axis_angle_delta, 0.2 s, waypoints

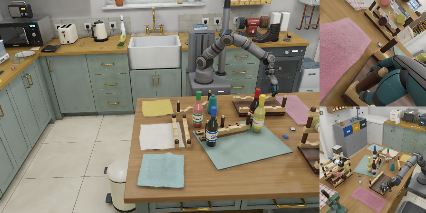R 357 419 79, 5 4 -100, 100 -1 5, 25, tips 13 21 104, 21 60 105, 5 57 104. Base. Camera 1899 -311 908, -86 -2 -51, 0 100 -4

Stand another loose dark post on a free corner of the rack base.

position: 0.0 0.0 0.0; gripper: 3.1; thumb: 0.0 -0.3 0.0; index: -0.1 0.2 0.1; middle: 0.0 0.2 0.1
base: 0.0 0.0 0.0
